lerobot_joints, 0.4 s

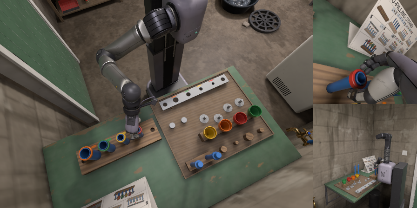R joints 147 118 48 121 -131 -85 45, 387 -446 166, 1 1 -100, 78 -62 0, 44, tips 12 11 105, 20 67 105, 6 67 105, -9 35 49. Torso joints 814. Base. Camera 570 -426 869, -33 15 -93, 49 87 -3
{"j1.pos": 147.4, "j2.pos": 118.0, "j3.pos": 47.9, "j4.pos": 121.2, "j5.pos": -131.4, "j6.pos": -84.7, "j7.pos": 44.7, "grip.pos": 55, "thumb_x.pos": 12.5, "thumb_y.pos": 10.7, "thumb_z.pos": 104.6, "index_x.pos": 20.0, "index_y.pos": 67.4, "index_z.pos": 105.4, "middle_x.pos": 5.6, "middle_y.pos": 67.2, "middle_z.pos": 105.3, "ring_x.pos": -9.0, "ring_y.pos": 35.0, "ring_z.pos": 49.4, "t1.pos": 814.2, "forward.pos": 0.0, "left.pos": 0.0, "turn_left.pos": 0.0}

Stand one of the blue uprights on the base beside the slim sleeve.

{"j1.pos": 148.6, "j2.pos": 115.5, "j3.pos": 49.6, "j4.pos": 121.0, "j5.pos": -128.9, "j6.pos": -86.9, "j7.pos": 44.7, "grip.pos": 58, "thumb_x.pos": 12.6, "thumb_y.pos": 9.1, "thumb_z.pos": 104.5, "index_x.pos": 19.9, "index_y.pos": 68.8, "index_z.pos": 105.4, "middle_x.pos": 5.7, "middle_y.pos": 69.0, "middle_z.pos": 105.2, "ring_x.pos": -8.0, "ring_y.pos": 34.0, "ring_z.pos": 54.4, "t1.pos": 814.2, "forward.pos": 0.1, "left.pos": 0.0, "turn_left.pos": 0.0}
